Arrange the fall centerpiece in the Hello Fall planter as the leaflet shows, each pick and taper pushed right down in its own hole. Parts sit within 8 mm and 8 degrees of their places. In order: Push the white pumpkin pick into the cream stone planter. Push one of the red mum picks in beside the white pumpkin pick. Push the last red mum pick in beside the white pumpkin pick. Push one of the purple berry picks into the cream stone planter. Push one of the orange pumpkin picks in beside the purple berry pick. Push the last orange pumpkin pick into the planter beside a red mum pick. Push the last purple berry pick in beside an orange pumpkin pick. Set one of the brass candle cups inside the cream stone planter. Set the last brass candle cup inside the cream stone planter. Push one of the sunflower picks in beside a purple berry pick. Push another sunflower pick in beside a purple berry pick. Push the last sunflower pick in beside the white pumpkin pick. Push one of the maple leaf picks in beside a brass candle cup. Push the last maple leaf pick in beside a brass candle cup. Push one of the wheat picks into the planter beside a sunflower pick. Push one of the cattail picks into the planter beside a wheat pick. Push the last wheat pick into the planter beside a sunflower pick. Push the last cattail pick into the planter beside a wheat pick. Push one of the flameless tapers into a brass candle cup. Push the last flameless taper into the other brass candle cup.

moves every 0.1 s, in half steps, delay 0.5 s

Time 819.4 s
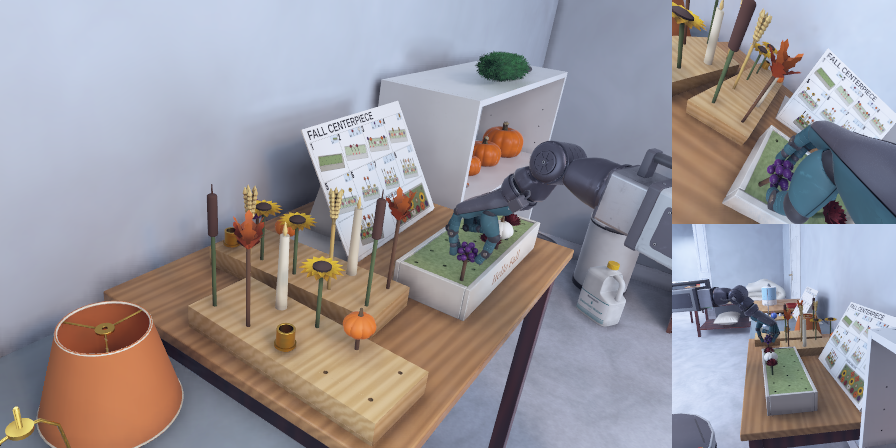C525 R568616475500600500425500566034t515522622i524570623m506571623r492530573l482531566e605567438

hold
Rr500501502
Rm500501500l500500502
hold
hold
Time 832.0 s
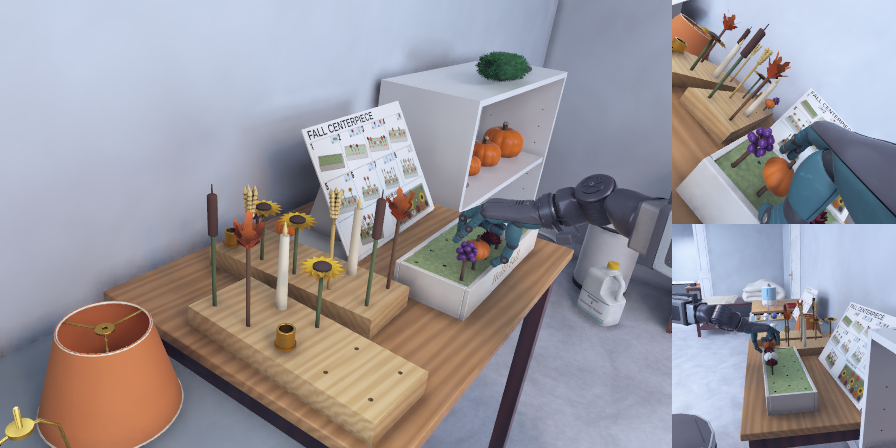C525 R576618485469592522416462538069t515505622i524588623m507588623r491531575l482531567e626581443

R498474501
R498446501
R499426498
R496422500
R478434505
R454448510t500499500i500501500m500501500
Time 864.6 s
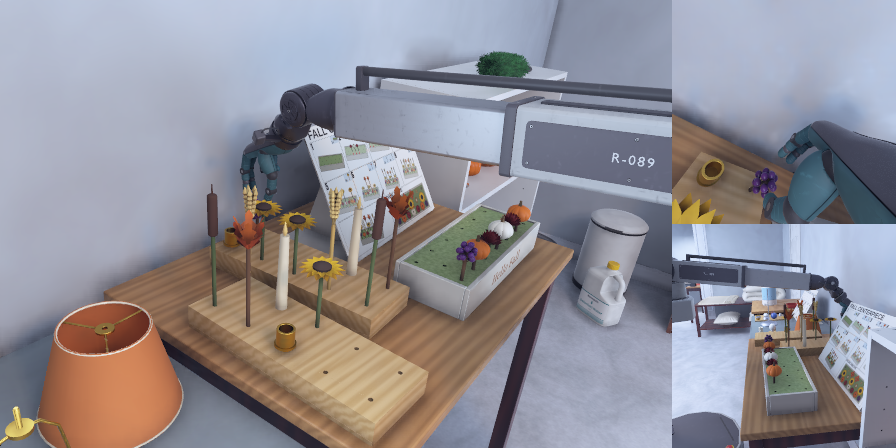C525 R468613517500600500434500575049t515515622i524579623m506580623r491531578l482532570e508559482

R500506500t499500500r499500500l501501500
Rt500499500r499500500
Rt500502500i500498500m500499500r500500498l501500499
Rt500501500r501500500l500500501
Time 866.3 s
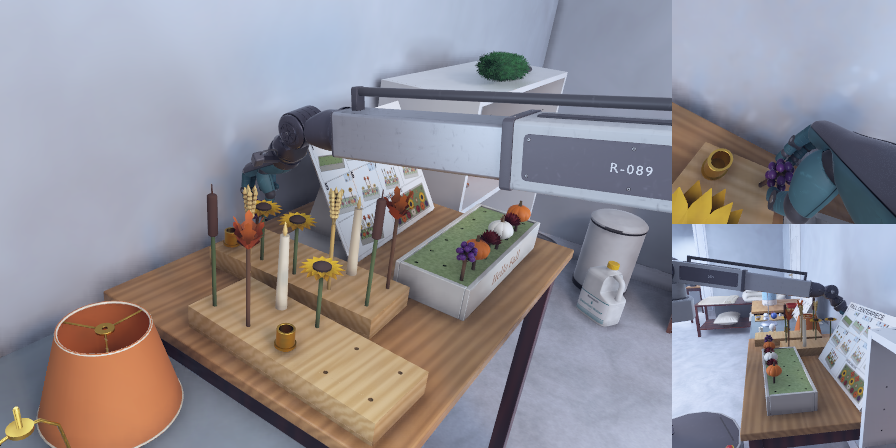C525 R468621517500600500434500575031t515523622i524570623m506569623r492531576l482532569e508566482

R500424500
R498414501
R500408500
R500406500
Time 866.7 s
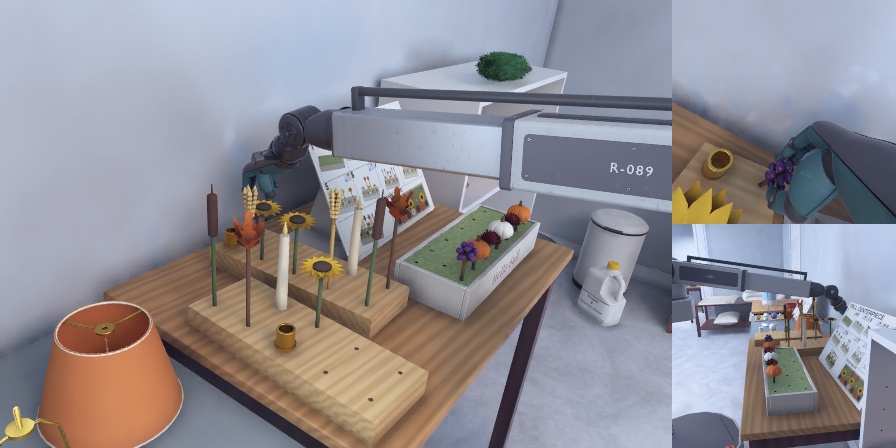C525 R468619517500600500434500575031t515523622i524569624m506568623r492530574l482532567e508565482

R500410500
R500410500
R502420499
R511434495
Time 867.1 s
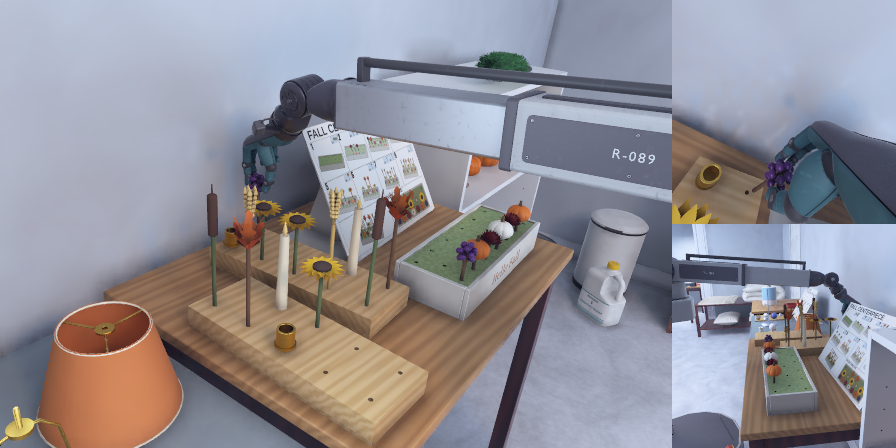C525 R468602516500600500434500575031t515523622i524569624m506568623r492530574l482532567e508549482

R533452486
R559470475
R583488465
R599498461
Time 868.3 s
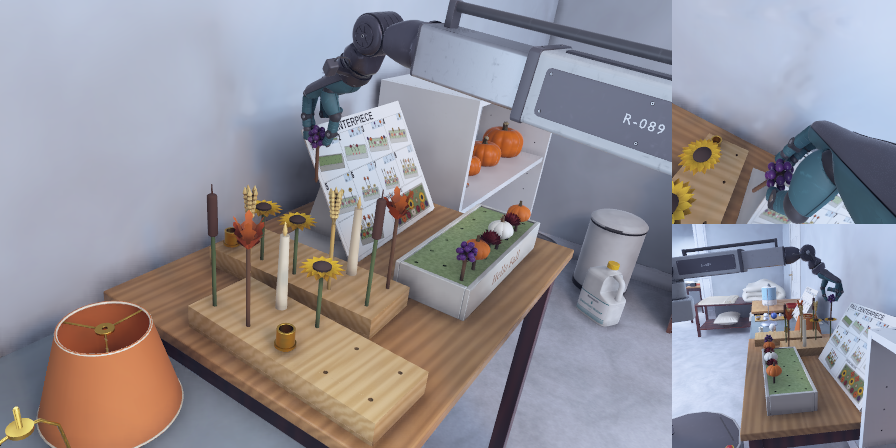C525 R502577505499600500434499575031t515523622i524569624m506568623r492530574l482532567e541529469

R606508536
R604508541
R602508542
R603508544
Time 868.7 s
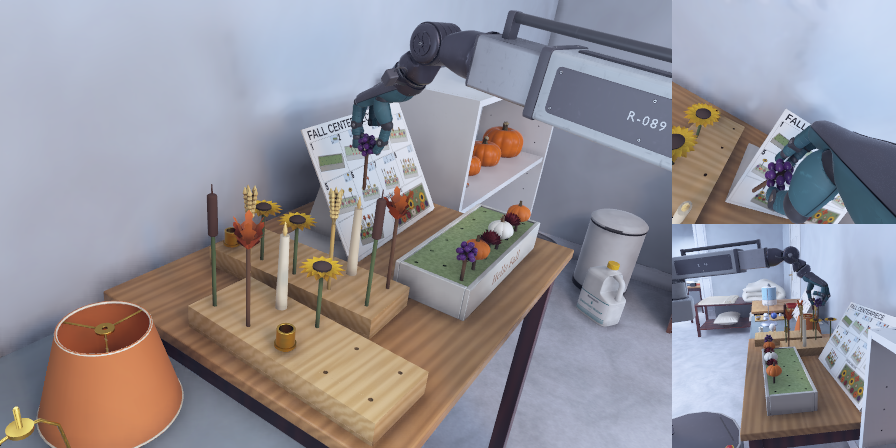C525 R523579506499600500434499575031t515523622i524569624m506568623r492530574l482532567e557530468

R600508543
R601508545
R603508544
R600508543
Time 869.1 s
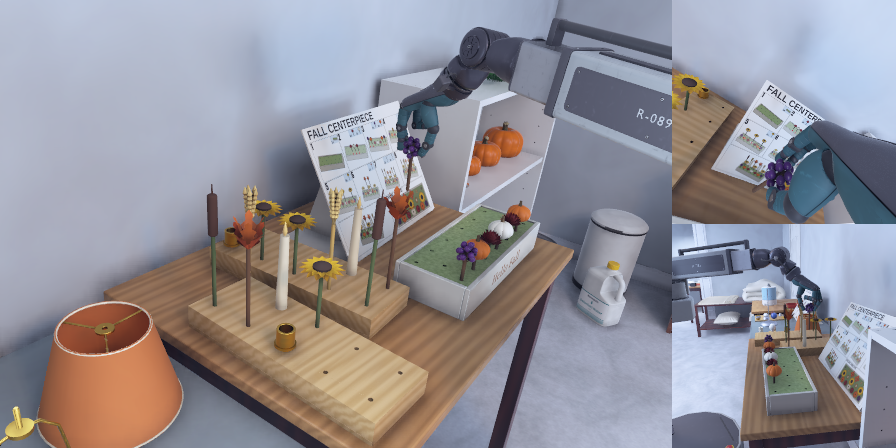C525 R548580515499600500434499575031t515523622i524569624m506568623r492530574l482532567e581532474

R600508543
R600506543
R600506543
R603508544
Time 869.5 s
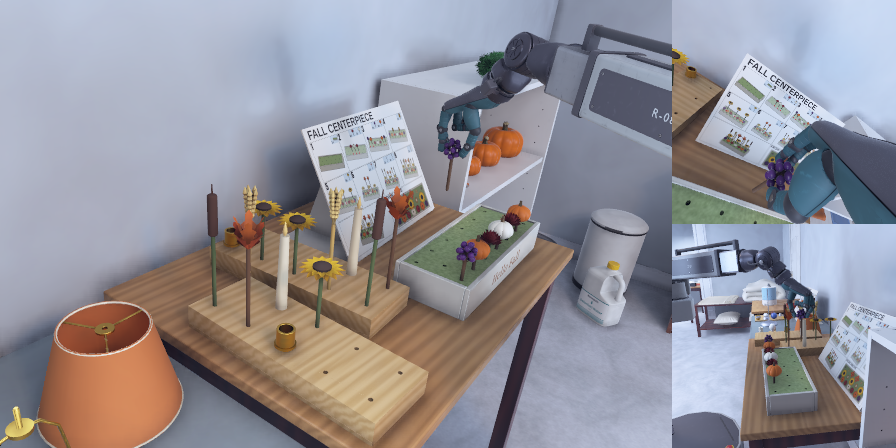C525 R568582523499600500433499575031t515523622i524569624m506568623r492530574l482532567e595533480

R600510543
R597514541
R582524534501502497500
R565534526
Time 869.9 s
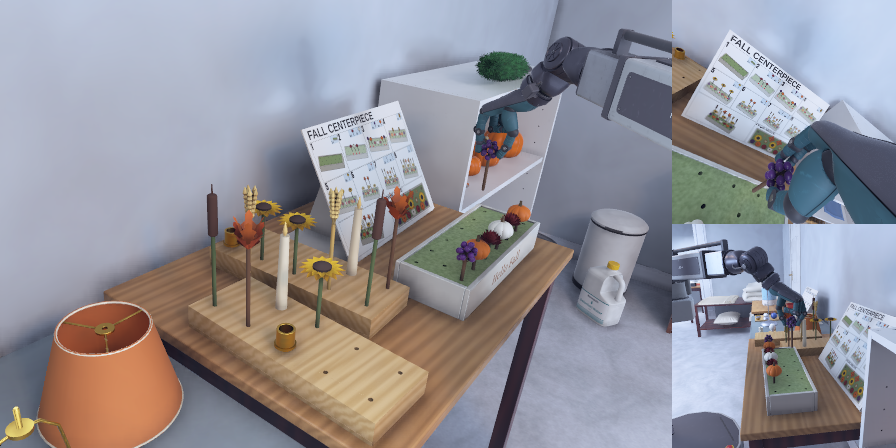C525 R592584534499600500433499575031t515523622i524569624m506568623r492530574l482532567e617534490

R537548515
R513558507
R501558502
R499548498
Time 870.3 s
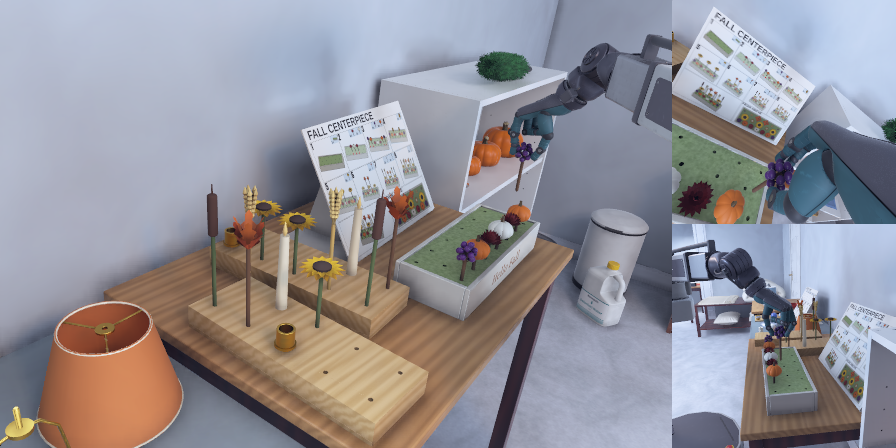C525 R612587543499600500434499575031t515523622i524569624m506568623r492530574l482532567e633537499

R496528497
hold
R497500499
hold
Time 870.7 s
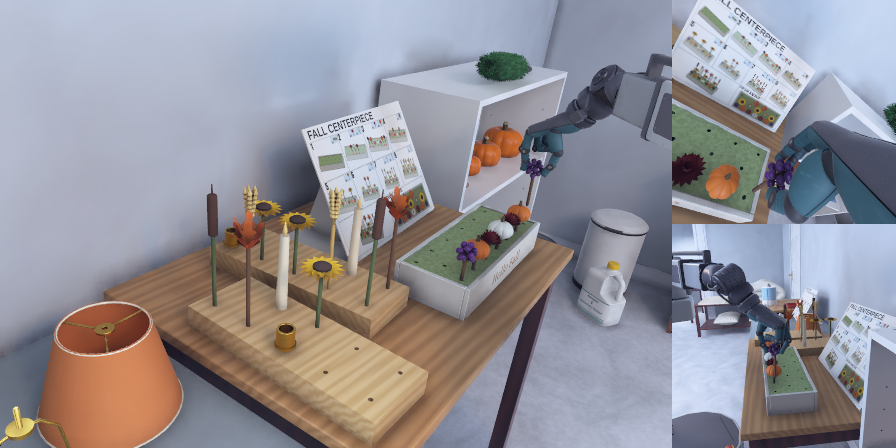C525 R618597545500600500434500575031t515523622i524569624m506568623r492530574l482532567e637544501

hold
R497498499
hold
hold
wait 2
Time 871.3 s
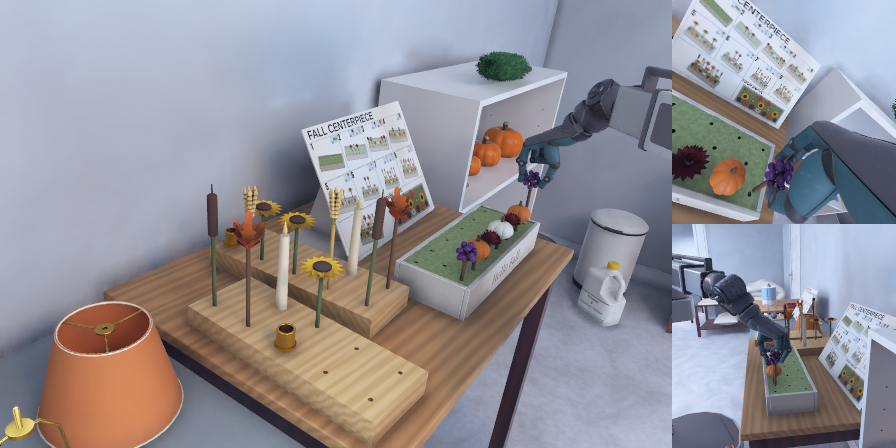C525 R618602545500600501434500575031t515523622i524569624m506568623r492530574l482532567e637550501

hold
R496498497
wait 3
R501508497
R502518495
R502522499
R499518503
R498516505
R498516505
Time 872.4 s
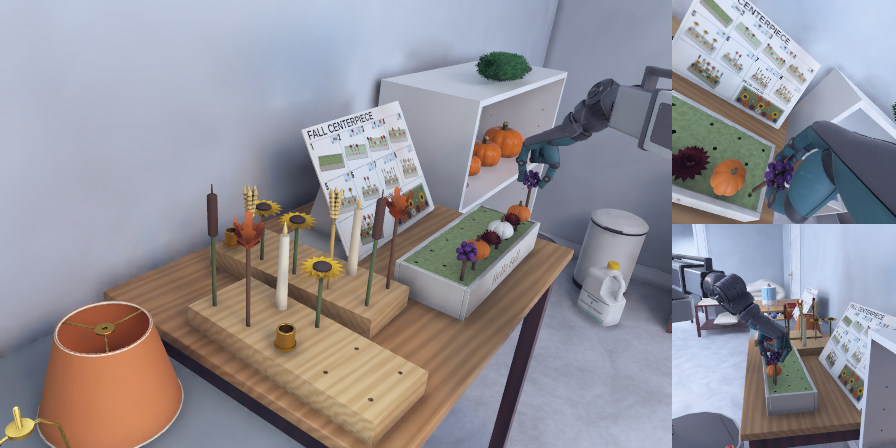C525 R618602545500600501434500575031t515523622i524569624m506568623r492530574l482532567e637550500

R499510503
hold
hold
hold
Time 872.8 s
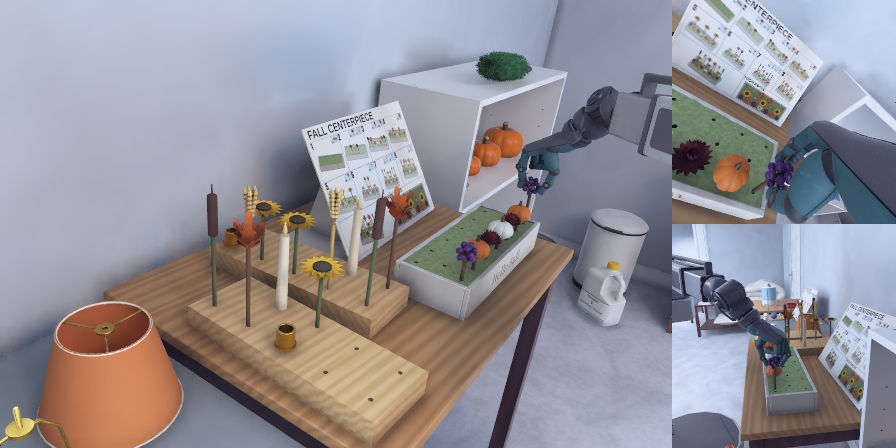C525 R618606545500600500434500575031t515523622i524569624m506568623r492530574l482532567e638553501

hold
R497514499
R499530498
R501536497
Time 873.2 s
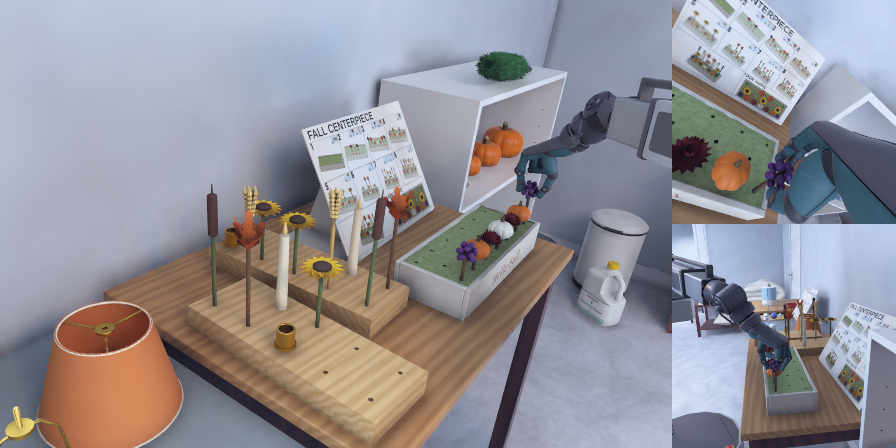C525 R618609545500600501434500575031t515523622i524569624m506568623r492530574l482532567e638555501

R502530499
R499520498
hold
hold
hold
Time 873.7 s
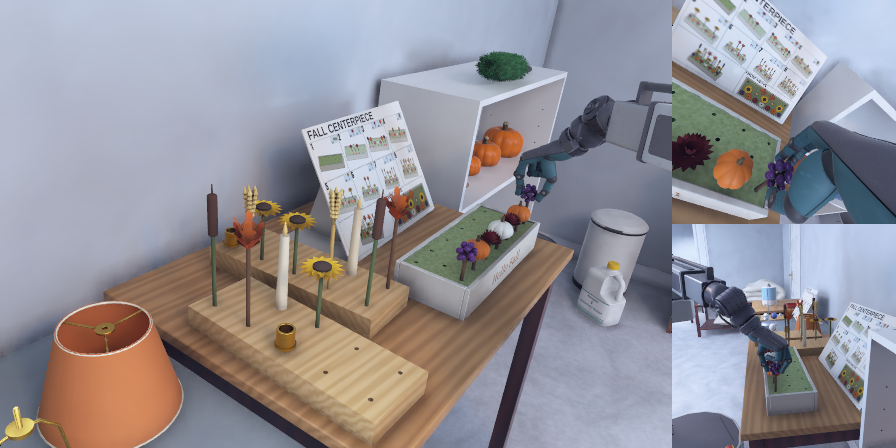C525 R618612545500600500434500575031t515523622i524569624m506568623r492530574l482532567e638557501

Rt501503499i499497499l501500499
Rt500501500i500499500l501500500
Rt500499500i500501500m500501500r500500501l500500501
Rr500500501l500500501
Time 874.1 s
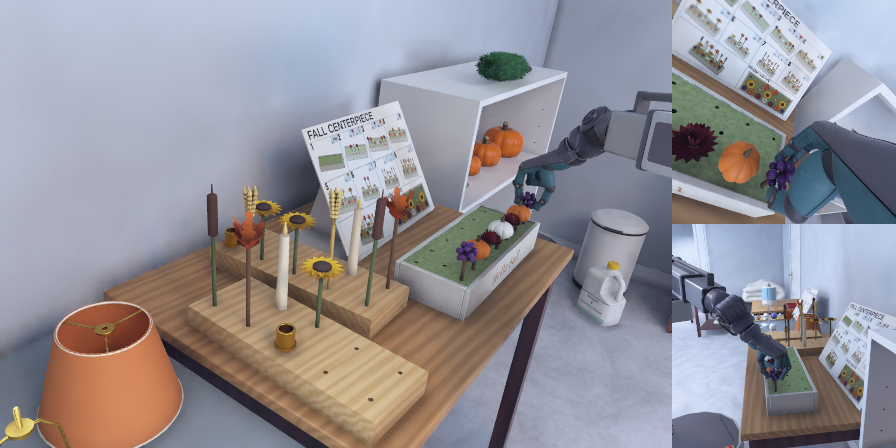C525 R619616545500600501434500575030t515523622i524569624m506568623r492530574l482532567e638561501

Rt500499500i500501500m500502500
Rt500499500i500501500r500500499
Rt500497500i500503500m500503500
Rt500494500i500507500m500508500r500500501l500500501
Rt500492500i499509500m500509500r500501502l500501502
Rt500495500r500501503
Rt500499500i500502500l501501502
Rl501500502
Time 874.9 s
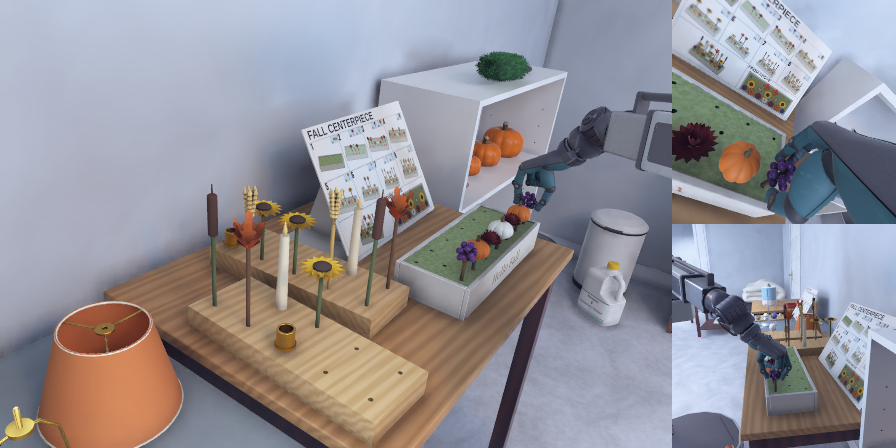C525 R619616545500600501434500575034t515521622i525571624m506570623r492530574l482531567e638561501

hold
Rl500500501
Rt500501500
hold
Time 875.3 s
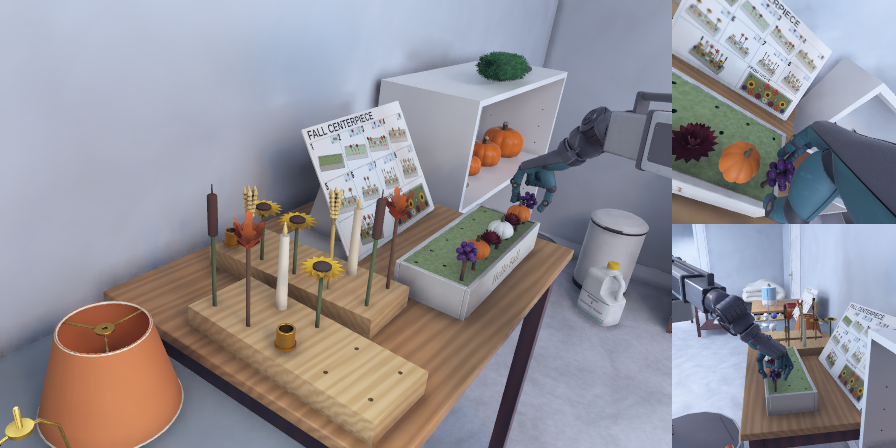C525 R619616545500600501434500575050t515515622i524580624m506578623r492531576l481532569e638561501

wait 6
R497472499
R497446499
R494432496
R483436493i499506500m500497500
R458448483500502500500t500503500i499502500
R430462473500504500500i500497500
R409476463499508498500i500494500
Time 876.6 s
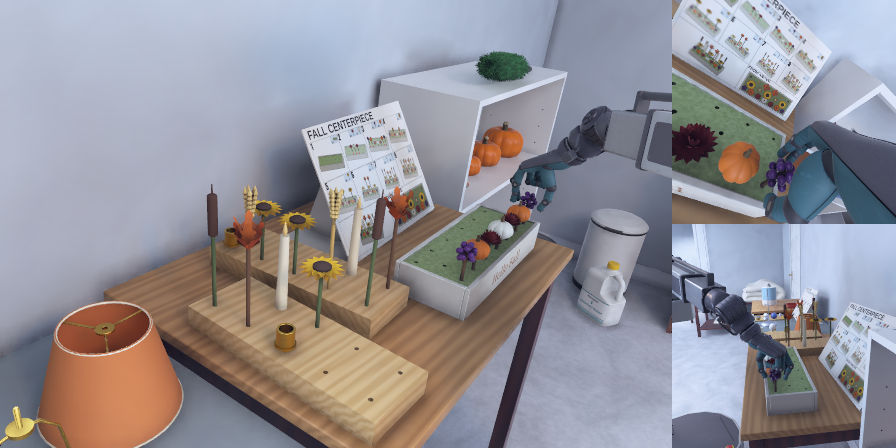C525 R619612545500600501434500575048t515516622i524579624m506579623r492531578l482532570e638557501

R396482459501510497500i500495500
R391488457501510497500i500507499m500498499r500499499l501500499
R392490456502508499500t500498500m500500499r499500500l500500501
R392490454502508499500t501500500i500503500
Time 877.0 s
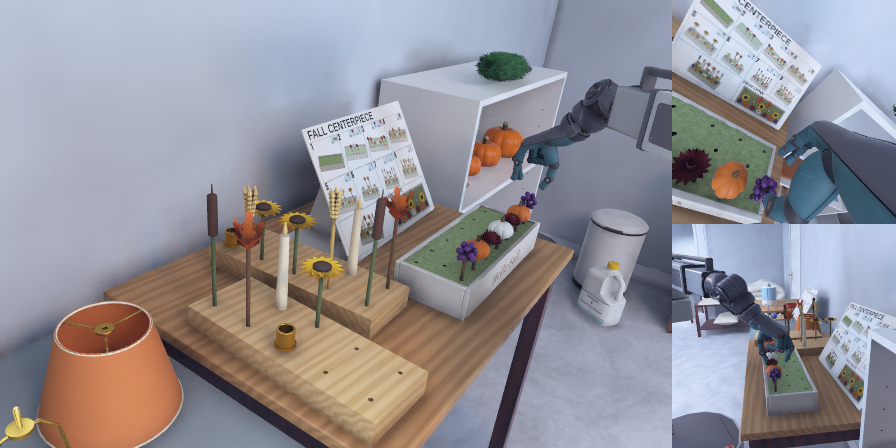C525 R613601543500600501435500576047t515517622i523582624m506577623r492531578l482532570e631547497

R390490455502510499500t500501500i500495500m500501500
R391490457502510499500t500501500i500495500
R390490455502508499500i500498500
R391490457500508500500i500497500
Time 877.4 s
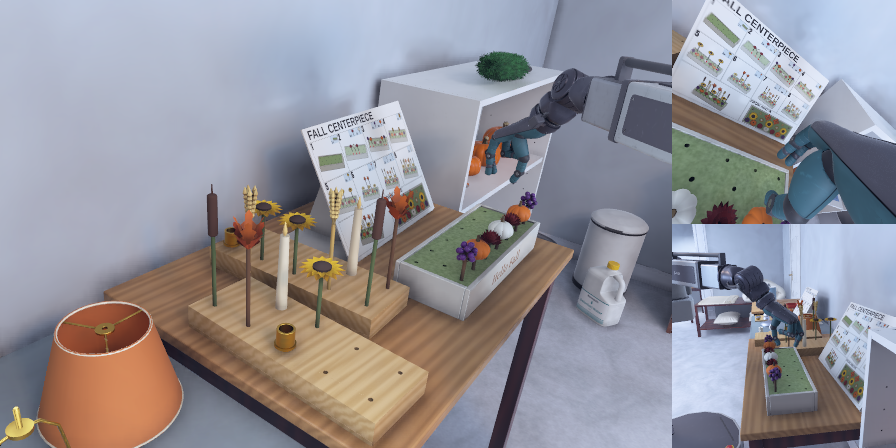C525 R592597534503600501440501580045t515519622i524582623m506575623r492531578l482532570e611545487

R390492455499508498500t500502499i500499500m500499500r500500499l501500499
R392492456501508497500r500499497l501500498
R391492457502508499500t500499500i500499500m500500501r500500499l501501500
R389492458500508500500i500498500
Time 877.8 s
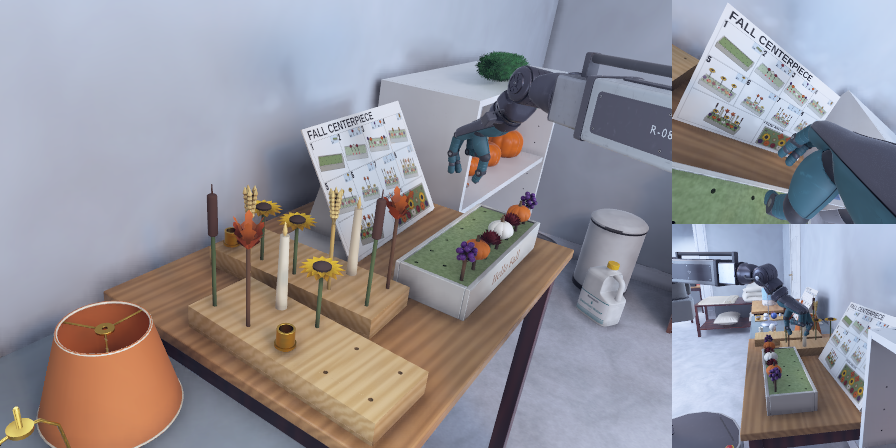C525 R569595525504600502446500584044t515519622i524579623m506576623r491531578l481532571e591543477

R388492456500508500500r500500501
R391490457502510499500
R390490459501510497500m500500499
R389490467501510497500
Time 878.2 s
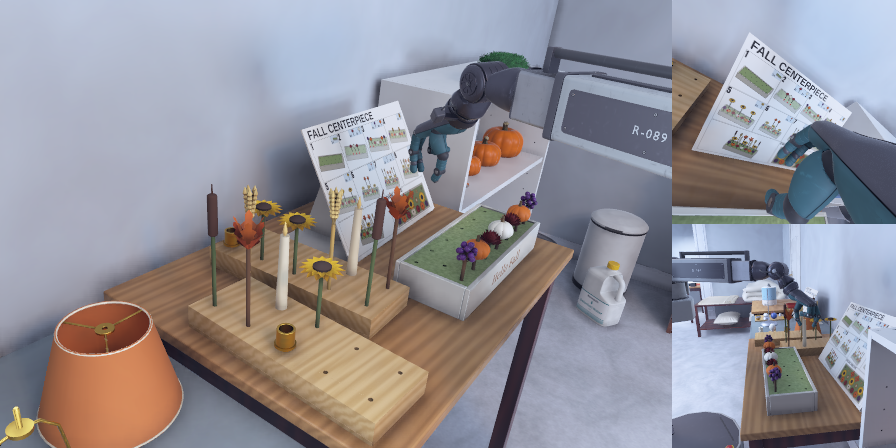C525 R547593515506600502451501587041t515521621i524578623m506575623r491531577l482532569e571541469

R384492471501512497500
R387492476502510499500
R385492480500506500500
R384492487500506500500
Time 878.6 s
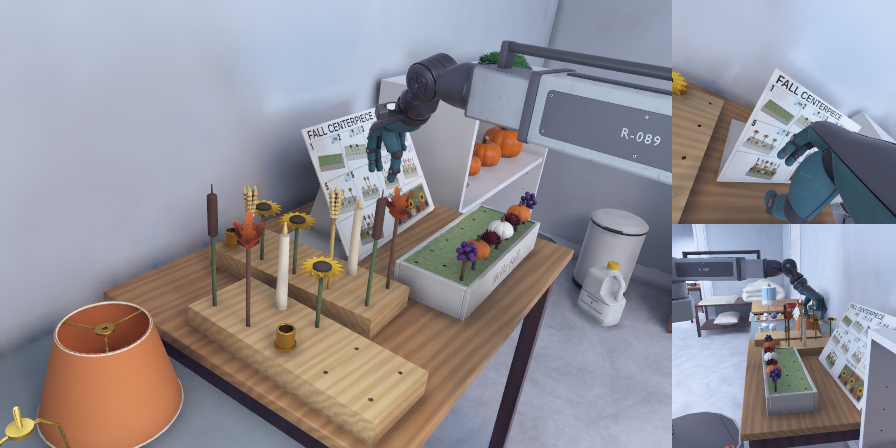C525 R526592507507600503457501590043t515519622i524577623m506576624r491531578l482533570e555540463

R382492493500508500500
R383492499502508499500
R386492504501508497500
R391500506501508497500
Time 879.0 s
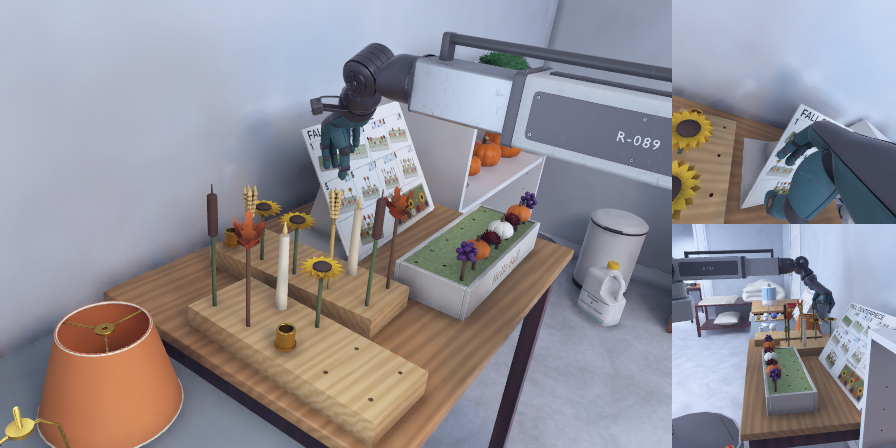C525 R503590501509600503465500593043t515519622i524576623m506576623r491531579l482533570e531539459

R403512507502508499500
R431530506
R462546504
R487566500
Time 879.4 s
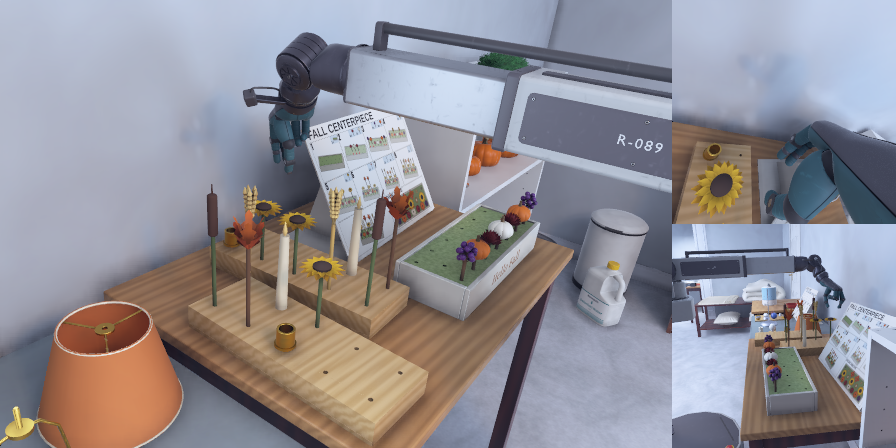C525 R476588499511599503470501596043t515519622i524576623m506576623r491531579l482533570e500537459

R496582500
R500592500
R500590500
R500576500
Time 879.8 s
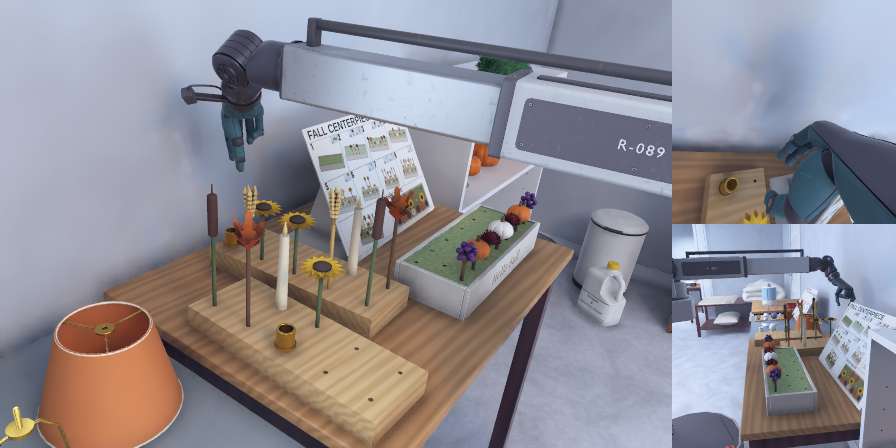C525 R458592500512599503475500597043t515519622i524576623m506576623r491531579l482533570e484542460

R500556500
R500530500
R500510500
hold
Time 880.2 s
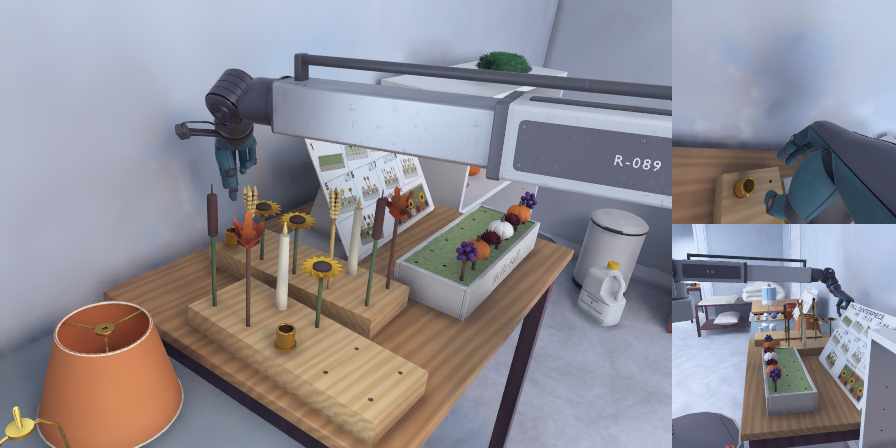C525 R457609500512599503475500597043t515519622i524576623m506576623r491531579l482533570e483558460

hold
hold
hold
hold
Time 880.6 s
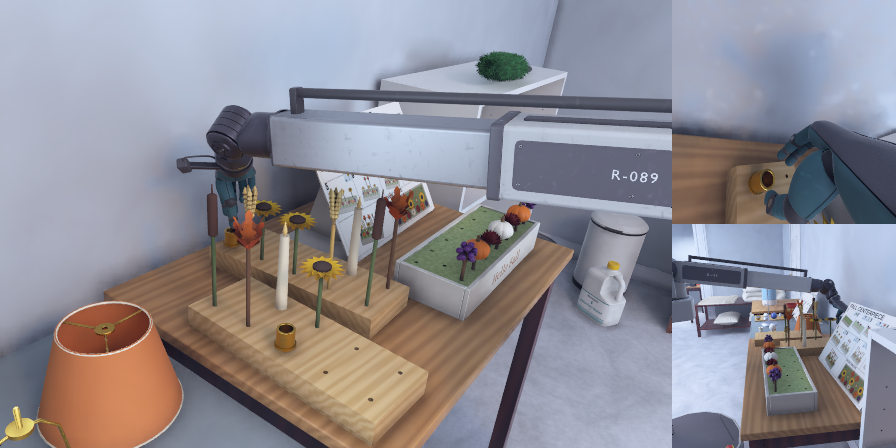C525 R457619500512599503475500597043t515519622i524576623m506576623r491531579l482533570e483565460

R501500502
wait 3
R500522500
R500544500t500502500i500497500m500499500
R498550501t500501500i500499500m500501500
R498540501t500506499i500497500m500498500r500499498l501500499
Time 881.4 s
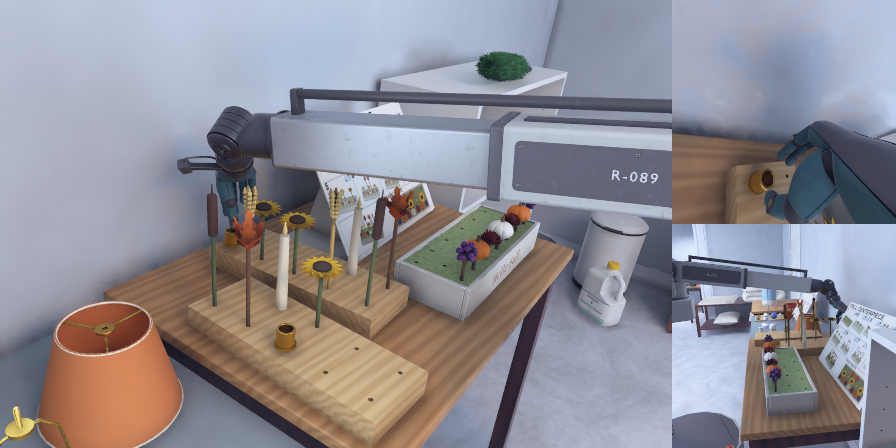C525 R457619500512599503475500597043t515519622i524576623m506576623r491531579l482533570e483565461

R500524500t500501500m500499500r500500499l500500501
Rm500500501
Rt500504500i500496500m500498500r500500498l501500500
Rt500501500i500497500m500499500r500500499l501500501
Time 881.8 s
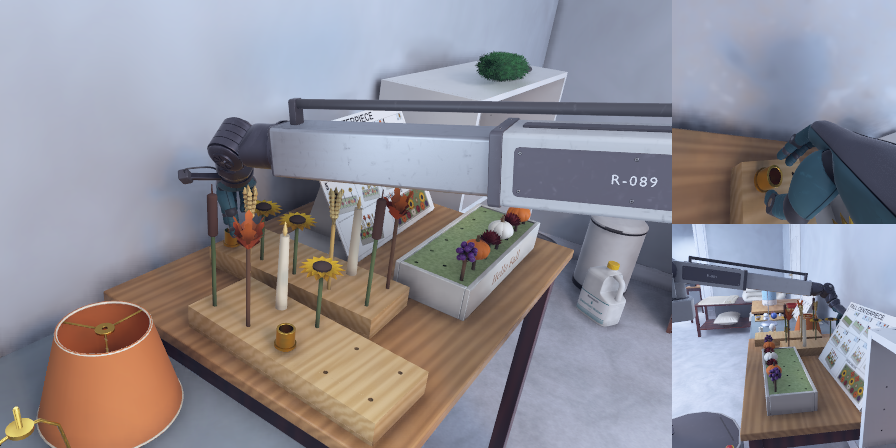C525 R457626500512599503475500597041t515520622i524575623m506576623r491531579l482533570e483571461

Rt500503500i500495500m500496500r501500500
Rt500505500i500494500m500493500r500500501
Rt500509500i500494500m500490500
Rt500501500i500497500m500499500r500500499
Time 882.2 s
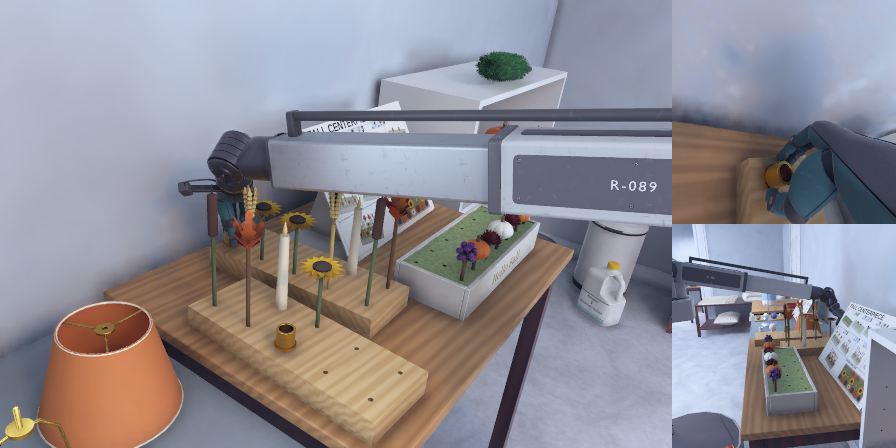C525 R457629500512599503475500597036t515522622i524572623m506575623r491531578l482532570e483573461

Rt501504499i499495499m500499499r500499497l501500498
Rt501505498r500499496l501499496
Rt501506498i500495499m500497499r500499496
Rt501505499m500499500r500499496l501499496
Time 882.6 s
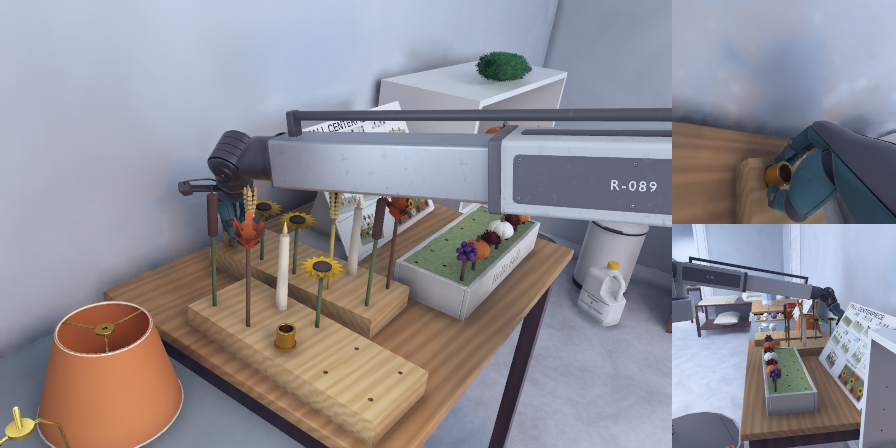C525 R457629500512599503475500597024t515527622i524566623m506567623r491531579l482532571e483573461

Rr500499496
Ri499495499r500499496l501500498
Rm500499500r500500496l501500498
Rr500500497
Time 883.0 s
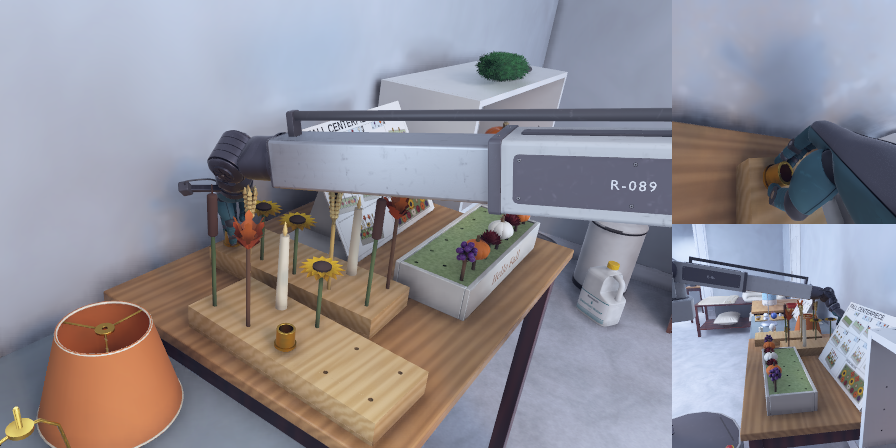C525 R457629500512599503475500597024t515528622i524565623m506567622r492531576l482531568e483573461

Rt501506499r500500497
hold
hold
hold
R500474500
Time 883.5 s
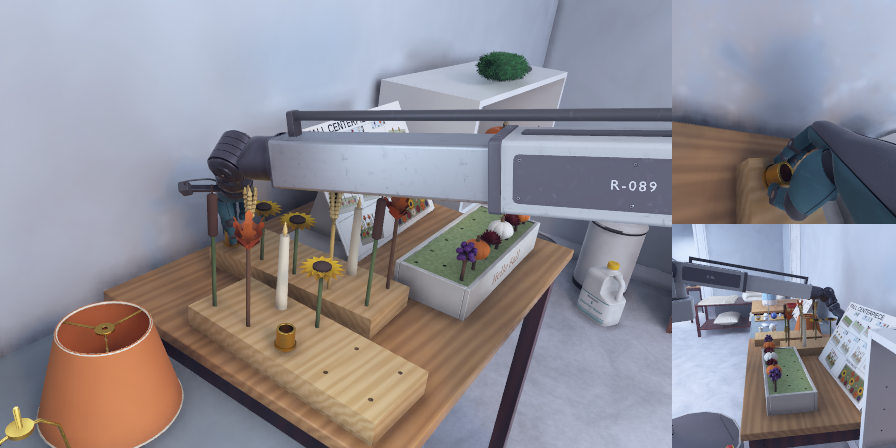C525 R457629500512599503475500597023t515527622i524565623m506566622r492530571l483531563e483573461

R500446500
R500424500
R500414500
R500410500
R500410500
R500408500
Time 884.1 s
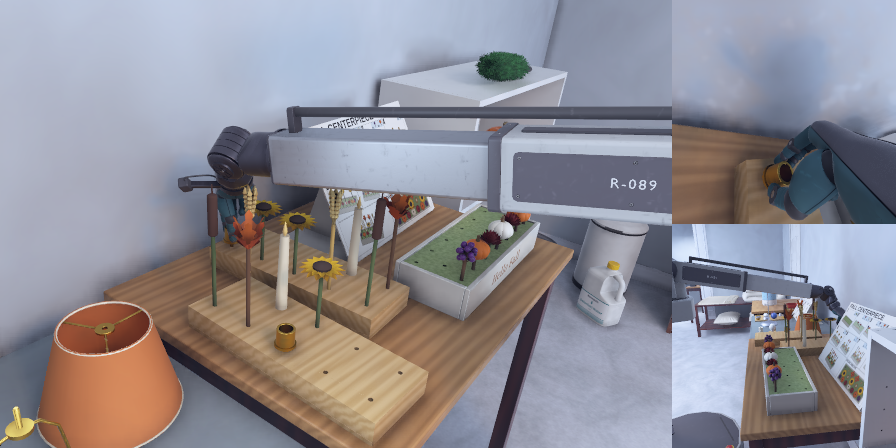C525 R457624500512599503475500597023t515528622i524565623m506566623r492530570l483531562e483569461

R500410500
R502422499
R509436500
R530454503500502500500
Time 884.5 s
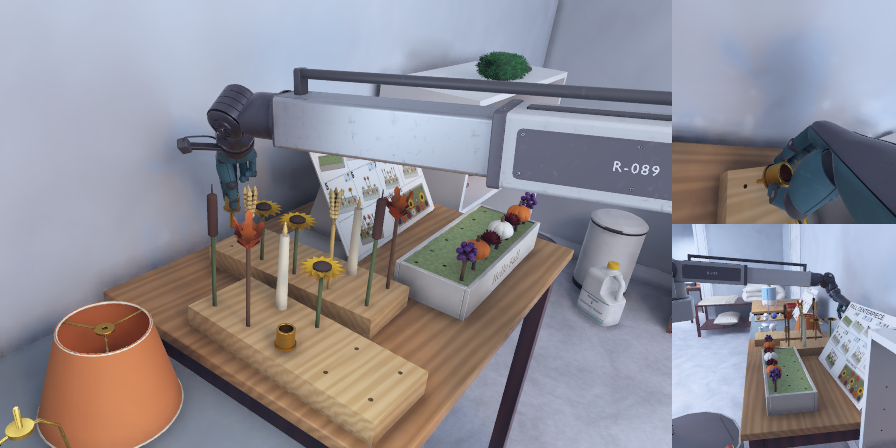C525 R457606500512599503475500597023t515528622i524565623m506566623r492530570l483531562e484553460

R557470502500506500500
R584488502500508500500
R604502501500510500500
R611512502499510498500
